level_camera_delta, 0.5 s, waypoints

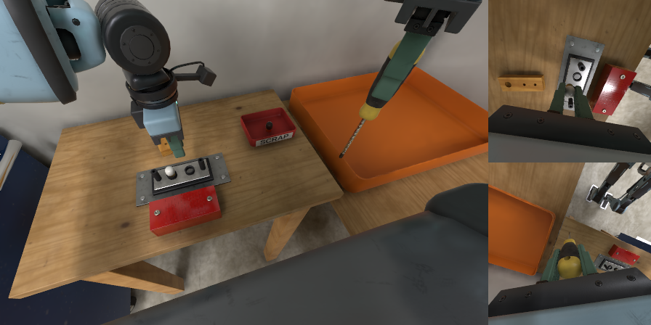R 182 140 228, 2 100 -2, -60 -1 -80, 31. L -136 311 266, -1 100 0, 30 0 -95, 17. Base. Camera 399, 0 81 59, 100 0 0

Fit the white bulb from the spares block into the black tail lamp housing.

R500500500500500500469 L510508488500500499483 B500500500
